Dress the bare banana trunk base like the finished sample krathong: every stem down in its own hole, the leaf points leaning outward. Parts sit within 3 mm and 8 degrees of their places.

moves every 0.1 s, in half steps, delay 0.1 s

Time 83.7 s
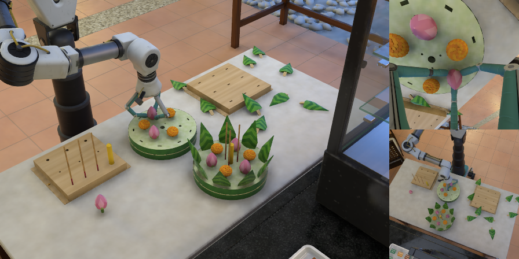C538 R464754587502598518432488573028t500480667i518511667m483510667e384662532

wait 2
Rt500504499i495497498m505497498
Rt500501499i498499499m502499499
Rt500499500i501500500m499500500
Rt500499500i501500500m499500500
Rt500498500i501501500m499501500
Rt500497500i502501500m498501500
Rt500494500i505503500m495503500
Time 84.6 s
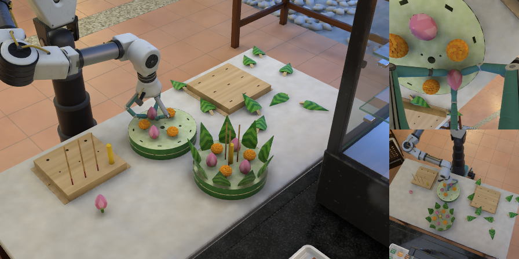C538 R464754587502598518432488573032t500478667i520512667m481511667e384662532

Rt500494500m495503500
hold
hold
R499494502t500500501i500500501
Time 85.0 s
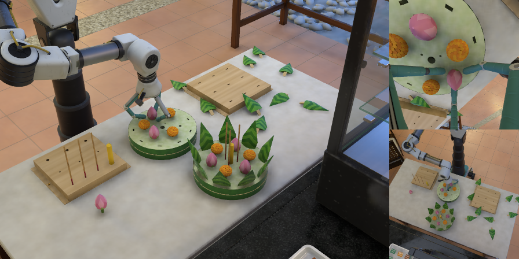C538 R464754587502598518432488573044t500471667i525514667m476514667e384662532

R499476498
R500454494
R500436492
R498432493
